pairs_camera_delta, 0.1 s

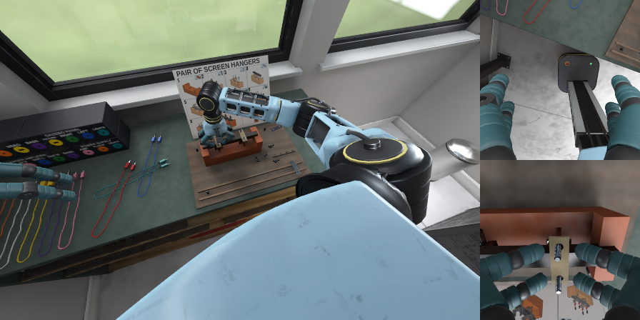R -92 -72 664, -2 52 85, -96 24 -17, 28, tips 19 -22 109, 19 22 109, -19 22 109, -19 -22 109. L -342 78 245, 0 52 85, 81 -50 31, 112, tips 19 66 131, 19 -66 131, -19 -66 131, -19 66 131. Base. Head -36 58. Camera 630, 0 -52 -85

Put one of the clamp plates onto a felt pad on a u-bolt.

R: position x=+11 y=-10 z=-19 grip=-1 thumb thumb_x=+0 thumb_y=+1 thumb_z=-1 index index_x=+0 index_y=-3 index_z=-1 middle middle_x=+0 middle_y=-2 middle_z=-1 ring ring_x=+0 ring_y=+2 ring_z=-1 | L: position x=+0 y=+0 z=+0 | base forward=+0 left=+0 turn_left=+0.0
